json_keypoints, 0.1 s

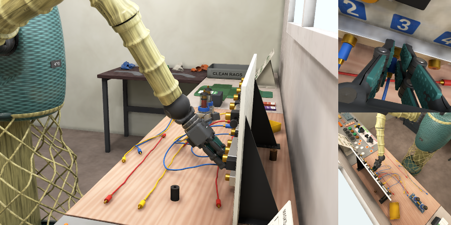R 896 -86 82, 69 7 -72, 9 -100 0, 13. Camera 1090 -1112 527, -34 90 -27, 94 35 0
{"arm": {"points": [813.1, -94.2, 167.9, 894.5, -69.9, 81.6, 897.6, -102.7, 81.5]}}

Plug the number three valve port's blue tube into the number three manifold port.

{"arm": {"points": [829.5, -92.6, 164.3, 914.9, -74.2, 81.4, 916.8, -94.4, 81.4]}}
